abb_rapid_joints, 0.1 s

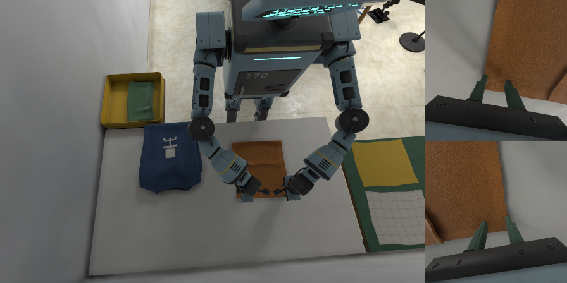R joints 83 14 -102 59 84 -68 -42, 538 -111 49, -1 0 -100, 100 0 -1, 38. L joints 87 10 -112 56 -86 64 -43, 542 99 49, -1 0 -100, -100 1 1, 38. Torso joints 510. Base. Camera 658 -280 1114, -35 3 -94, 6 100 1
T_ROB_R: MoveAbsJ [82.9,13.6,-102.0,58.5,84.4,-68.5,-42.2], vmax, fine, tool0;
T_ROB_R: g_MoveTo 38.2;
T_ROB_L: MoveAbsJ [87.4,9.8,-112.3,55.6,-86.0,63.6,-43.3], vmax, fine, tool0;
T_ROB_L: g_MoveTo 38.0;
Set_torso [510.4];
Set_base [0.0,0.0,0.0];

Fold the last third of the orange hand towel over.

T_ROB_R: MoveAbsJ [82.0,13.1,-101.5,56.5,84.9,-68.2,-43.4], vmax, fine, tool0;
T_ROB_L: MoveAbsJ [86.4,9.3,-111.8,53.5,-85.3,63.6,-45.2], vmax, fine, tool0;
Set_base [0.1,0.0,0.0];
